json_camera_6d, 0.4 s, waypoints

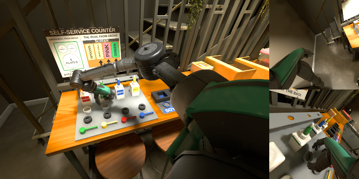R -175 68 677, -1 81 59, 79 -36 50, 52, tips 15 13 124, 24 80 126, 7 80 125, -10 41 66, -22 39 59. L -492 61 -111, -1 81 59, 71 42 -57, 96, tips 15 12 123, 21 -106 124, 4 -106 125, -13 -107 122, -28 -104 102. Base. Head -45 36. Camera 525, 1 -81 -59
{"right": {"position": [-0.175, 0.068, 0.677], "rotation": [-0.616, -0.474, 0.630, 0.788, -0.356, 0.503], "gripper": 0.052, "thumb": [0.015, 0.013, 0.124], "index": [0.024, 0.080, 0.126], "middle": [0.007, 0.080, 0.125], "ring": [-0.010, 0.041, 0.066], "little": [-0.022, 0.039, 0.059]}, "left": {"position": [-0.492, 0.061, -0.111], "rotation": [0.709, -0.413, 0.572, 0.706, 0.423, -0.569], "gripper": 0.096, "thumb": [0.015, 0.012, 0.123], "index": [0.021, -0.106, 0.124], "middle": [0.004, -0.106, 0.125], "ring": [-0.013, -0.107, 0.122], "little": [-0.028, -0.104, 0.102]}, "base": [0.000, 0.000, 0.000], "head": [-0.785, 0.627]}

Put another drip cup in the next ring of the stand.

{"right": {"position": [-0.175, 0.084, 0.689], "rotation": [-0.622, -0.470, 0.626, 0.783, -0.360, 0.508], "gripper": 0.051, "thumb": [0.015, 0.014, 0.124], "index": [0.024, 0.079, 0.126], "middle": [0.006, 0.079, 0.125], "ring": [-0.010, 0.041, 0.065], "little": [-0.021, 0.039, 0.059]}, "left": {"position": [-0.492, 0.061, -0.111], "rotation": [0.709, -0.413, 0.572, 0.706, 0.423, -0.569], "gripper": 0.096, "thumb": [0.015, 0.012, 0.123], "index": [0.021, -0.106, 0.124], "middle": [0.004, -0.106, 0.125], "ring": [-0.013, -0.107, 0.122], "little": [-0.028, -0.104, 0.102]}, "base": [0.000, 0.000, 0.000], "head": [-0.785, 0.627]}
